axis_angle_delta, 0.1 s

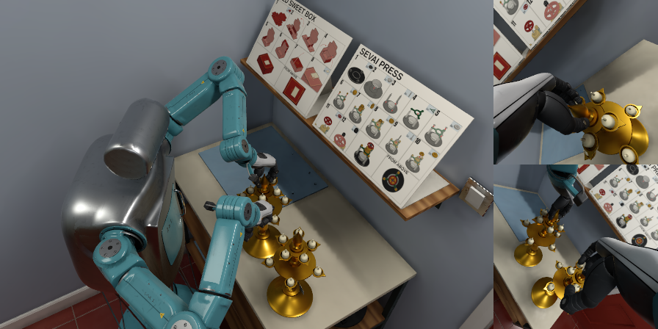R 408 -108 409, 0 0 -100, 62 78 0, 30, tips 15 15 107, 16 78 107, 6 43 74. L 423 132 347, 0 0 -100, -74 -67 0, 30, tips 15 -24 124, 23 -69 125, 6 -70 125. Base. Camera 415 -789 1347, -4 71 -71, 100 5 -1

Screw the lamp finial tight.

right position: 0.0 0.0 0.0; gripper: 3.0; thumb: 0.0 0.0 0.0; index: 0.0 0.0 0.0; middle: 0.0 0.0 0.0
left position: 0.0 0.0 0.0; rotation: -0.01 -0.01 -1.00 2.3; gripper: 2.1; thumb: 0.0 -0.5 0.0; index: 0.0 0.4 0.0; middle: 0.0 0.5 0.0
base: 0.0 0.0 0.0
